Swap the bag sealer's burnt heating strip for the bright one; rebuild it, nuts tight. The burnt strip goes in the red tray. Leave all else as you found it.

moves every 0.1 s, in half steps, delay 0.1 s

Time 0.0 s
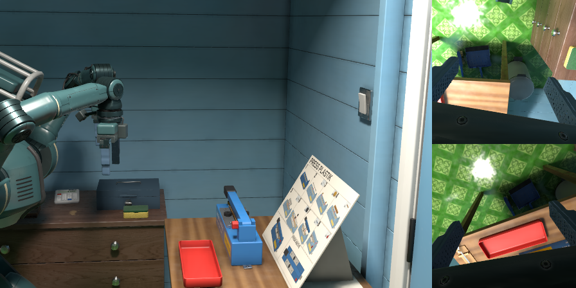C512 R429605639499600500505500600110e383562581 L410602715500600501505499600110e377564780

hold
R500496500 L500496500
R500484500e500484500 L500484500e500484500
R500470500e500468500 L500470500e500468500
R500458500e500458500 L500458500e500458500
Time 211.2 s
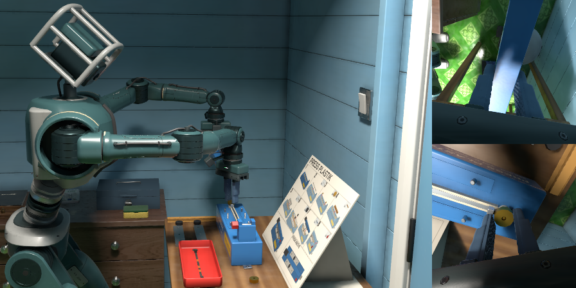C512 R513650709499600500436500577024e480588642 L501631798500600499599500510025e427571807

hold
R500500498500504500500
hold
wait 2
R500500500500550500500
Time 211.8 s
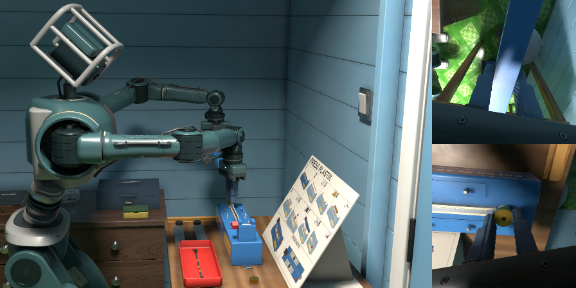C512 R513650709499600500459500591022e480588642 L501631798500600499599500510025e427571807

R500500500500600500500
R500500500500616500500
R500500500500618500500
R500500500500620500500
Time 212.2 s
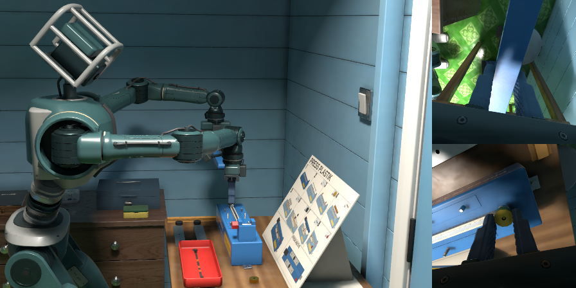C512 R513650709499600500505500600022e480588642 L501631798500600500599500510025e427571807

R500500500500620500500
R500500500500620498500
R500500500500618498500
R500500500500620500500
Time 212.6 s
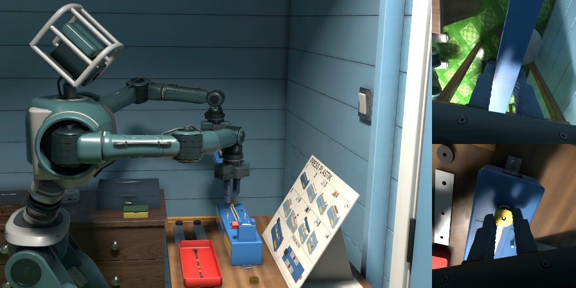C512 R513650709499600500587501549022e480588642 L501631798500600500599500510025e427571807

R500500500500620500500
R500500500500620498500e502490502
R500500500500620498500
R500500500500620498500
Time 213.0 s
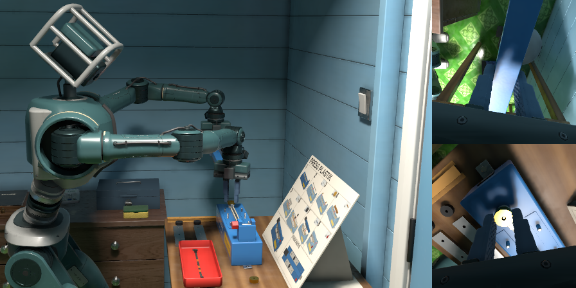C512 R513650709499600500593501462022e480587642 L501631798500600500599500510025e427571807

R502500500500618498500
R502500500500620500500
R502500500500620500500
R502500500500620498500
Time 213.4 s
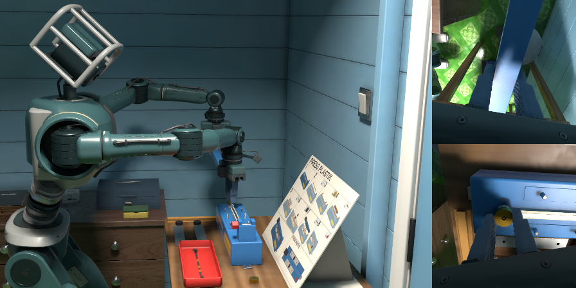C512 R513650709499600500528500404022e480586642 L501631798500600499599500510025e427571807

R502500500500616498500
R502500500500598500500
R502500500500578500500
R502500498500568500500
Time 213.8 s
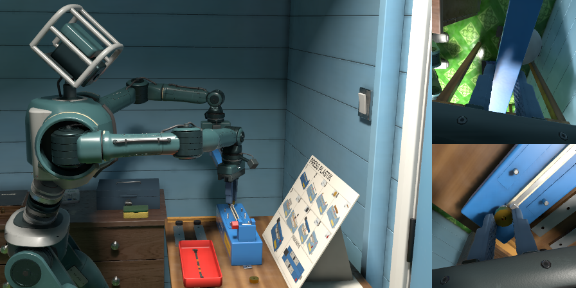C512 R513650709499600500455500411022e480586642 L501631798500600499599500510025e427571807

R502500498500568500500
R502500498500568500500
R502500498500564500500
R502500498498548500500
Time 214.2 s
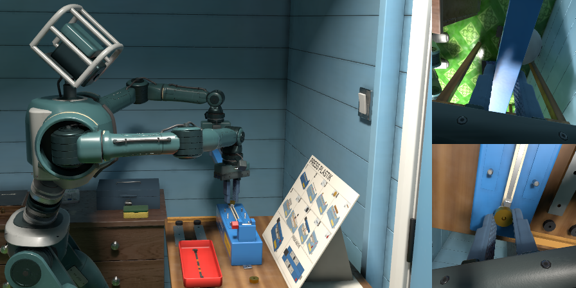C512 R513650709499600500416499445022e480585642 L501631798500600499599500510025e427571807

R500500498498534500500
R500500498500526500500
R500500500500494500500
hold
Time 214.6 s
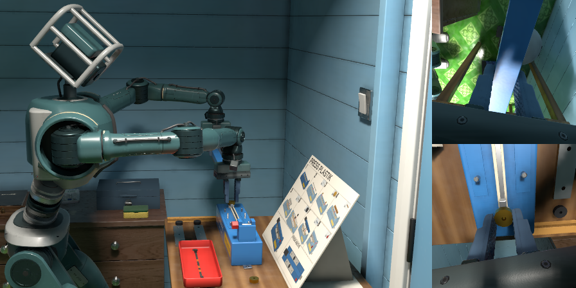C512 R513650709499600500403499476022e480585642 L501631798500600499599500510025e427571807

hold
hold
hold
R500500500500498500512
hold
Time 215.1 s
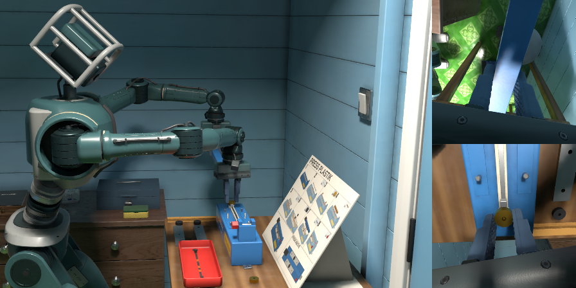C512 R513650709499600500404499470022e480585642 L501631798500600499599500510025e427571807

hold
hold
R498496500
R500484500
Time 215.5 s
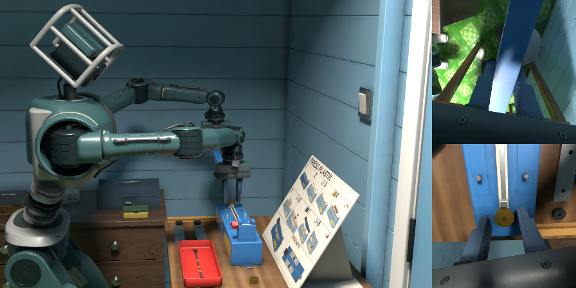C512 R513650709499600500405499470034e480585642 L501631798500600499599500510025e427571807

R501470490500496500504
R504462459500480500500
R508460427500462500500
R510462407500440500500
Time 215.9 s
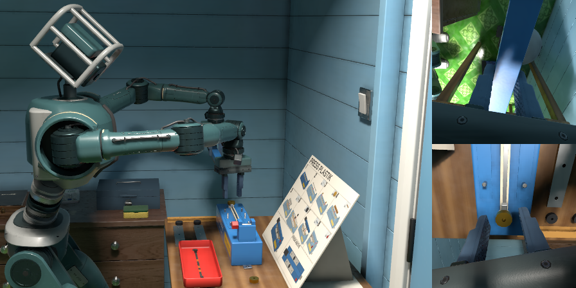C512 R514644703499600500408499460038e481582638 L501631798500600499599500510025e427571807

R509468399500424500500
R511472395500418500500
R512476392498416500500
R512478392498416500500
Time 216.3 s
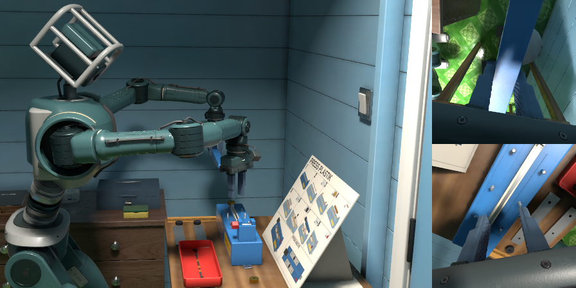C512 R517637681500600500444500417038e481578617 L501631798500600499599500510025e427571807

R512482390498416500500
R512488390500416500500
R512492390500416500500
R512498388498416500500
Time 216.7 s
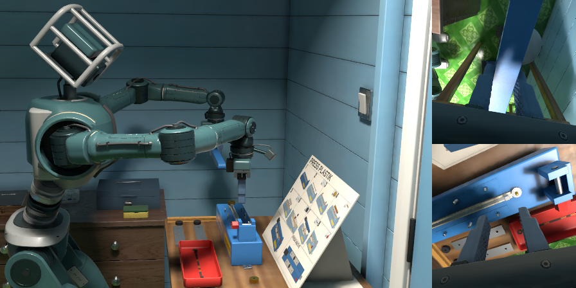C512 R520633657500600500504500400038e476578598 L501631798500600499599500510025e427571807

R510504393498416502500
R510512393500416502500
R512520392500416500500
R513532394500416500500
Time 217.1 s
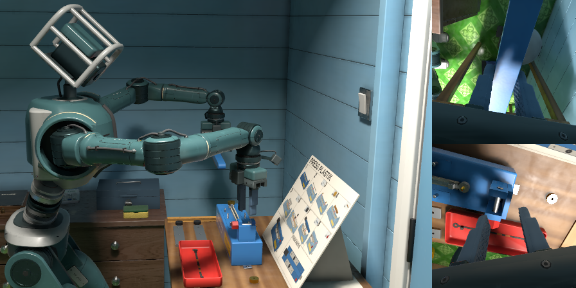C512 R522635634499600501562501421038e469580583 L501631798500600499599500510025e427571807

R511544401498416500500e466512459
R510560415498416500500
R510572429500418500500
R506578451500424500500
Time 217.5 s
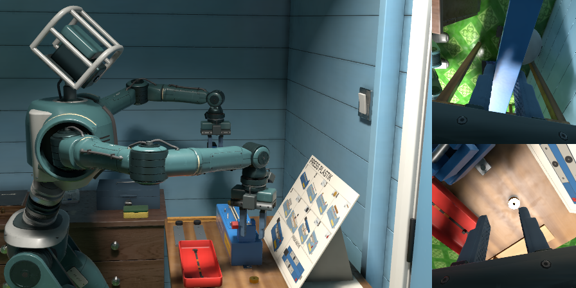C512 R525644615499600500594501466038e462584574 L501631798500600499599500510025e427572807

R503574470498436500500
R503564486498462500500
R501550494500484498500
R500534498
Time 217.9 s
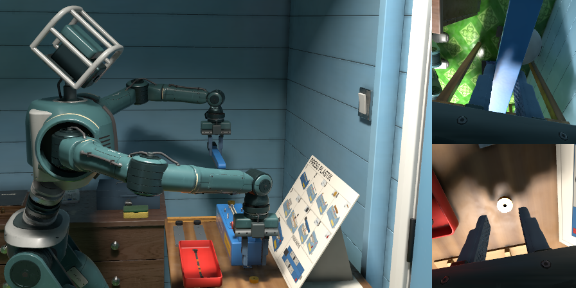C512 R525661607499600500599501511038e461590573 L501631798500600499599500510025e427572807

R500522500
hold
R500502500
hold
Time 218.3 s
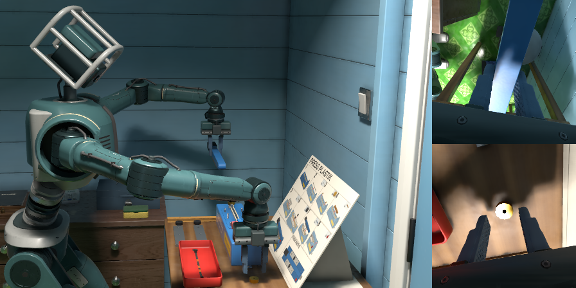C512 R525665607500600500599500512038e461592573 L501631798500600499599500510025e427572807

hold
R500510500500500502500
R500522500
R500524500
R500520500
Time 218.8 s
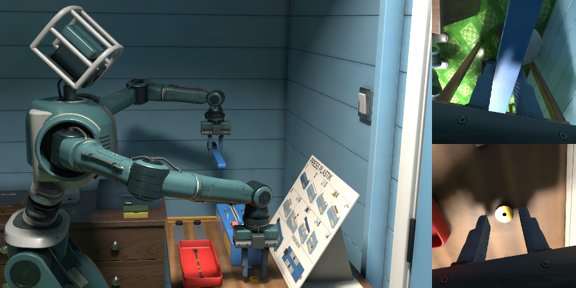C512 R525668607499600500599501512038e461593573 L501631798500600499599500510025e427572807

R500512500
hold
R500502500
R500502500500500500462
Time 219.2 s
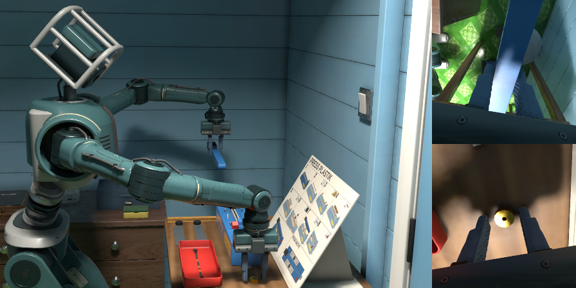C512 R525670607499600500599501512038e462594574 L501631798500600499599500510025e427572807

hold
hold
hold
hold
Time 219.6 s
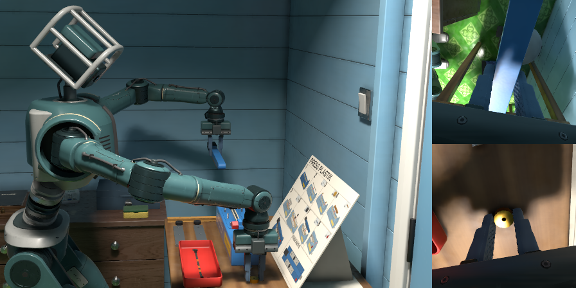C512 R525670607499600500599501512024e462594574 L501631798500600499599500510025e427572807

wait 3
R498486500
R498468500
R500444498
R500426500
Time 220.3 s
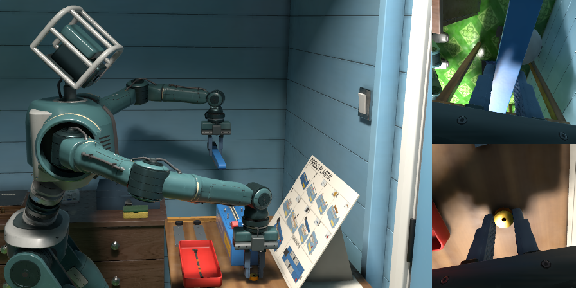C512 R525667607499600500599501512023e461593573 L501631798500600499599500510025e427572807

R499414506500498500500
R498410518500490500500
R494420545500462500500
R492436571500430500500
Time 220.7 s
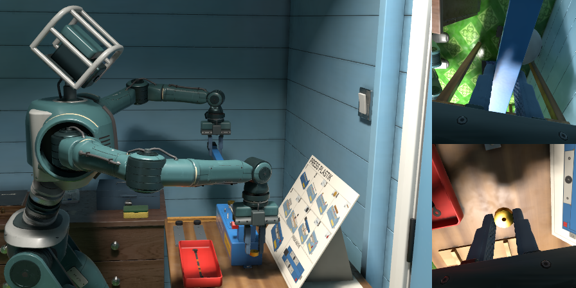C512 R525649609499600500599501515023e460587572 L501631798500600500599500510025e427572807

R490448587500408500500e529478534
R488456593500398500500e532478539
R488466595500394500500e532482543
R489476597500392502500e535488551
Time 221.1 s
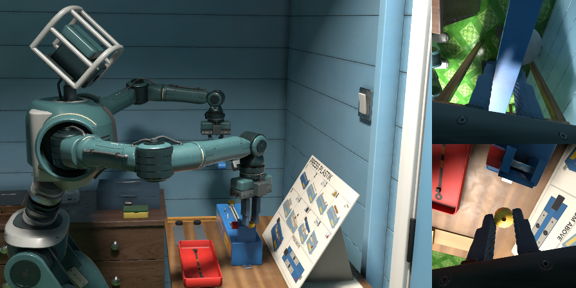C512 R524638624499600500577501564023e465582578 L501631798500600500599500510025e427572807

R489492597500392502500e535496555
R490508589500394500500e533502555
R492528571500396500500
R496544547500410500500
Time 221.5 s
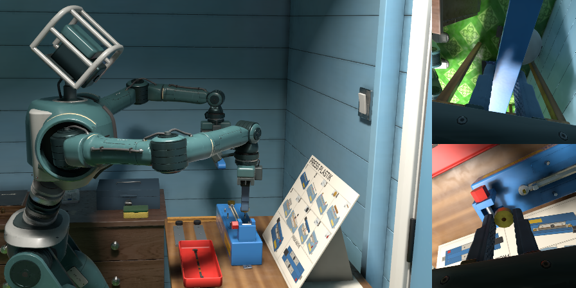C512 R521635648499600499497500600023e473581590 L501631798500600500599500510025e427572807

R498548526502440500500
R499542512502472500500
R498530502
R498520500
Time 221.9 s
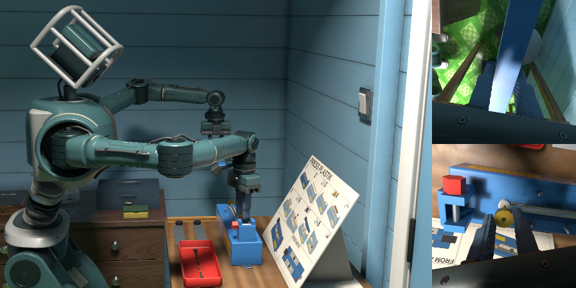C512 R520644655499600500452500588023e475586594 L501631798500600499599500510025e427572807

R500510500
hold
hold
hold
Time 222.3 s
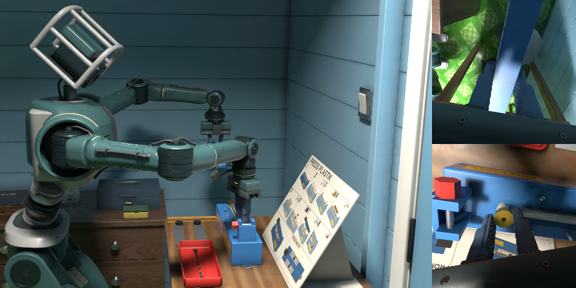C512 R520647655499600500452499587023e475587594 L501631798500600499599500510025e427572807

R500500498
R500500496
R500502496
R500506498
R500510500
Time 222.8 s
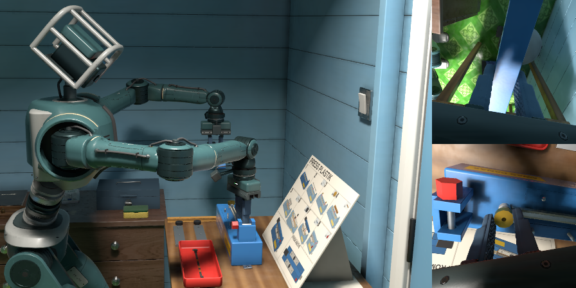C512 R520648654499600500452499588023e475587594 L501631798500600499599500510025e427572807

R500510500
R500510500
R500508500
R500506500
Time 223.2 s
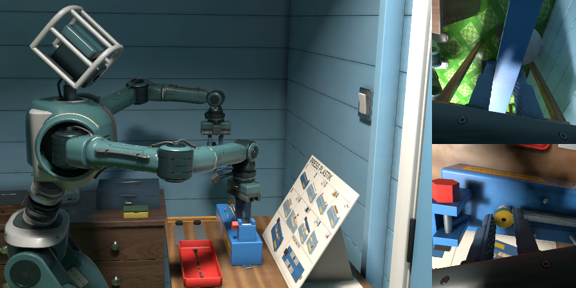C512 R520650655499600500452500588023e475588594 L501631798500600499599500510025e427572807

hold
hold
R500506498498548500500
R500506498498598500500
R500506498500618500500
